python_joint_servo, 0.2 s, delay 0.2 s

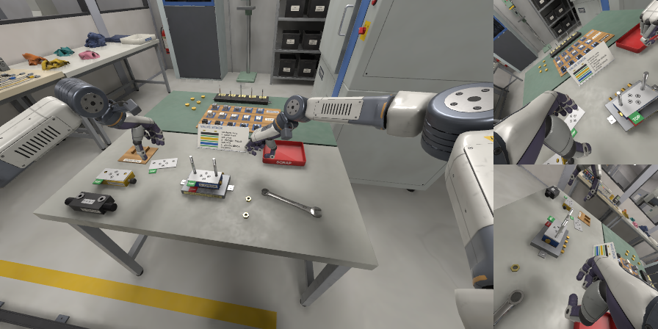R joints 104 26 -120 73 136 -42 -44, 644 -76 94, -1 0 -100, 36 93 0, 16, tips 17 25 107, 17 69 108, 6 44 74, -10 40 66, -22 39 60. L joints 76 55 -62 93 76 -75 21, 616 281 166, -10 -7 -99, -96 27 8, 70, tips 15 -4 125, 21 -89 126, 4 -90 125, -12 -90 122, -27 -92 108. Torso joints 556. Base. Head -2 43. Camera 133 -3 533, 73 -3 -68, -4 -100 0
right.servo_j([1.812, 0.462, -2.091, 1.272, 2.370, -0.731, -0.766])
right.gripper.move(0.016)
right.move_thumb(0.017, 0.025, 0.107)
right.move_index(0.017, 0.069, 0.108)
right.move_middle(0.006, 0.044, 0.074)
right.move_ring(-0.010, 0.040, 0.066)
right.move_little(-0.022, 0.039, 0.060)
left.servo_j([1.330, 0.962, -1.080, 1.619, 1.331, -1.303, 0.364])
left.gripper.move(0.070)
left.move_thumb(0.015, -0.004, 0.125)
left.move_index(0.021, -0.089, 0.126)
left.move_middle(0.004, -0.090, 0.125)
left.move_ring(-0.012, -0.090, 0.122)
left.move_little(-0.027, -0.092, 0.108)
torso.move(0.556)
base.move(0.000, 0.000, 0.000)
head.move(-0.043, 0.749)

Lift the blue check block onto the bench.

right.servo_j([1.812, 0.463, -2.091, 1.273, 2.370, -0.730, -0.766])
right.move_thumb(0.017, 0.025, 0.106)
right.move_ring(-0.010, 0.041, 0.066)
right.move_little(-0.021, 0.039, 0.060)
left.servo_j([1.406, 0.748, -1.182, 1.755, 1.088, -1.489, 0.612])
left.move_index(0.021, -0.090, 0.126)
